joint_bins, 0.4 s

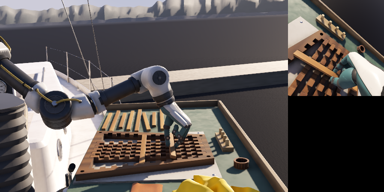R joints 30 43 75 29 -88 25, 478 -560 43, -22 17 -96, 76 -59 -28, 4, tips 15 33 125, 16 59 126, 7 45 64, -10 42 57, -22 41 52. Torso joints 391. Base. Camera -211 -1449 448, 54 81 -21, 83 -56 -5

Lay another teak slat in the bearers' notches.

126 131 126 136 135 129 0 128 128 128 128 128 128 128 128 128 128 128 128 128 128 128 128 128 128 128
